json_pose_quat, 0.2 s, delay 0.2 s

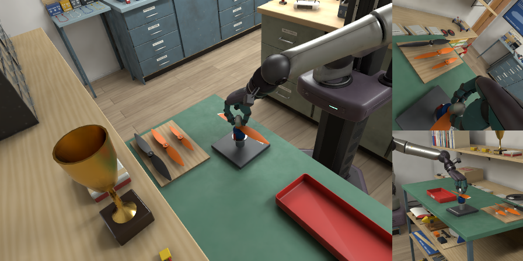R 504 -18 131, 0 0 -100, 38 -93 0, 18, tips 12 30 124, 24 61 124, 6 65 125, -11 43 56, -22 41 51. Camera 905 517 711, -31 -68 -67, -83 53 -15
{"arm": {"position": [0.504, -0.018, 0.131], "rotation": [0.001, 0.981, 0.193, 0.001], "gripper": 0.018, "thumb": [0.012, 0.030, 0.124], "index": [0.024, 0.061, 0.124], "middle": [0.006, 0.065, 0.125], "ring": [-0.011, 0.043, 0.056], "little": [-0.022, 0.041, 0.051]}}

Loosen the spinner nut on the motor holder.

{"arm": {"position": [0.499, -0.020, 0.129], "rotation": [-0.004, 0.820, 0.573, -0.002], "gripper": 0.003, "thumb": [0.010, 0.043, 0.119], "index": [0.023, 0.058, 0.123], "middle": [0.006, 0.055, 0.122], "ring": [-0.011, 0.044, 0.055], "little": [-0.021, 0.041, 0.051]}}
